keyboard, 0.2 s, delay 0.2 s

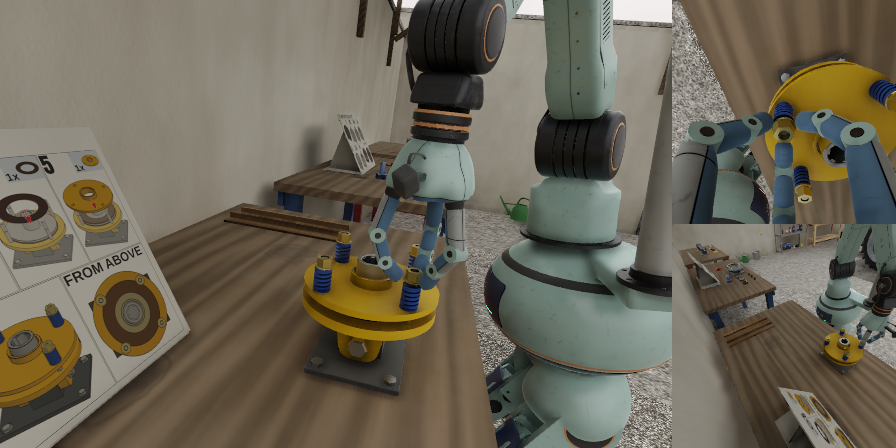R 110 171 429, 0 100 1, -53 -1 85, 24, tips 0 -20 146, 18 11 147, -17 10 146. Base. Camera 1145, 3 28 96, 99 -11 0

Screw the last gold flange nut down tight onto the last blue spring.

> q25
